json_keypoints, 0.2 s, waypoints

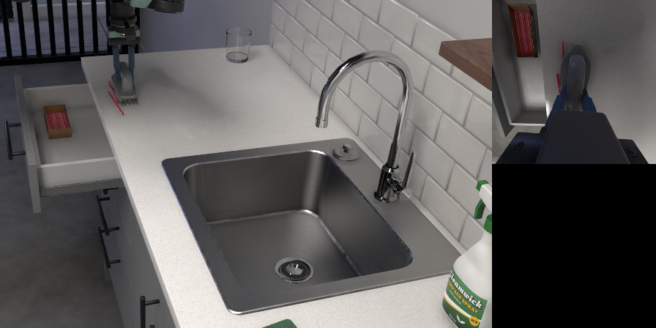R 306 213 969, 0 0 -100, 100 -5 0, 25. Camera -10 -1503 1764, 32 79 -52, 94 -33 7
{"arm": {"points": [306.1, 212.5, 1089.1, 283.8, 214.1, 969.0, 329.1, 211.6, 969.2]}}

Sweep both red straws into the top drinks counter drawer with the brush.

{"arm": {"points": [274.9, 213.6, 1089.1, 264.8, 214.5, 969.1, 284.8, 213.4, 969.1]}}
